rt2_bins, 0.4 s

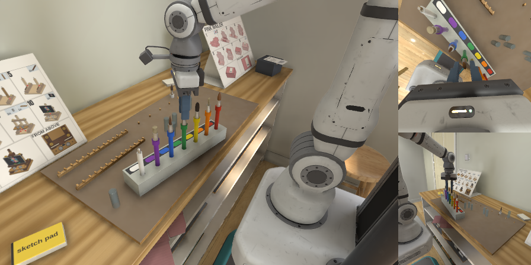R 396 60 183, 0 1 -100, 68 -73 0, 24. Base. Camera 111 499 502, 38 -71 -59, -86 -50 5

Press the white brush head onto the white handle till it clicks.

0 148 104 162 128 128 118 198 128 128 128
